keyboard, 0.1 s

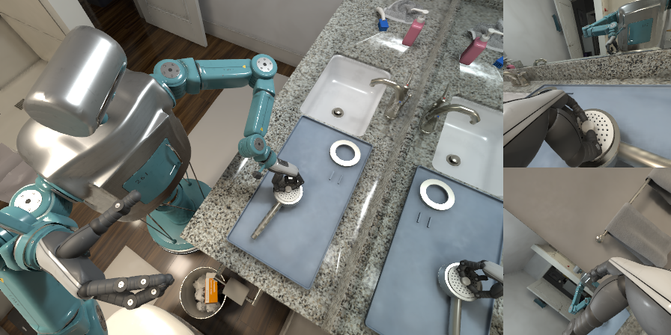R -147 325 61, 89 -9 45, 45 2 -89, 96, tips 15 -12 123, 21 106 124, 4 106 125. L 105 836 316, 10 88 -47, -99 3 -16, 10, tips 19 -29 107, 18 -63 108, 7 -44 65. Base. Camera 879, -3 90 44, 100 3 0

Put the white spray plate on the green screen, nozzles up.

L> x3 thumb -1 2 1 index 0 -2 0
